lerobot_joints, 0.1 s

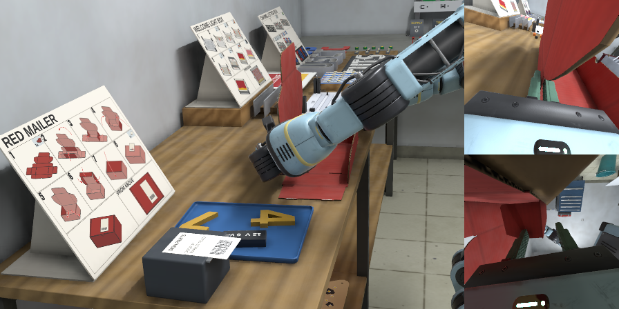R joints 15 33 -19 95 110 -68 78, 364 -139 62, 4 98 -21, -98 -1 -21, 55. L joints 69 31 -92 55 -9 59 -120, 510 96 54, 1 -98 -20, -100 -1 1, 7. Torso joints 495. Base. Camera 165 1534 541, 31 -90 -31, -95 -31 -6
{"right_j1.pos": 15.3, "right_j2.pos": 33.4, "right_j3.pos": -19.4, "right_j4.pos": 95.1, "right_j5.pos": 110.4, "right_j6.pos": -68.3, "right_j7.pos": 77.7, "right_grip.pos": 50, "left_j1.pos": 68.6, "left_j2.pos": 31.1, "left_j3.pos": -91.6, "left_j4.pos": 55.2, "left_j5.pos": -8.8, "left_j6.pos": 59.3, "left_j7.pos": -120.5, "left_grip.pos": 6, "t1.pos": 494.6, "forward.pos": 0.0, "left.pos": 0.0, "turn_left.pos": 0.0}

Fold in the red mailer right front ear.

{"right_j1.pos": 18.4, "right_j2.pos": 28.8, "right_j3.pos": -22.4, "right_j4.pos": 91.3, "right_j5.pos": 111.5, "right_j6.pos": -69.0, "right_j7.pos": 80.7, "right_grip.pos": 50, "left_j1.pos": 68.7, "left_j2.pos": 30.9, "left_j3.pos": -91.7, "left_j4.pos": 55.1, "left_j5.pos": -9.1, "left_j6.pos": 59.2, "left_j7.pos": -120.5, "left_grip.pos": 3, "t1.pos": 494.4, "forward.pos": -0.1, "left.pos": 0.0, "turn_left.pos": 0.0}
